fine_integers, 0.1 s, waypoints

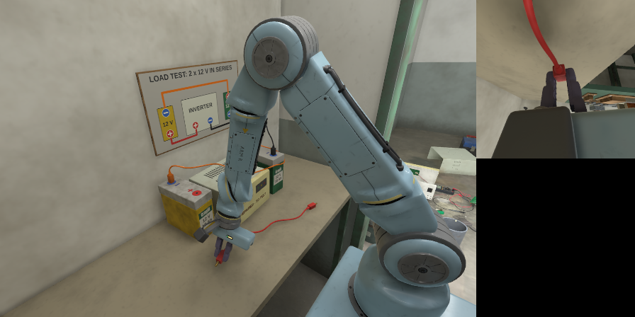R 428 158 81, 5 36 -93, -95 -25 -15, 15. Base. Camera 66 428 576, 63 -64 -44, -73 -68 -6
42755,15812,8073,-22432,16769,2527,1461,0,0,0

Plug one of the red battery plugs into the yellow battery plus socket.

45533,14302,12073,-24675,14215,-152,0,-34,1,0
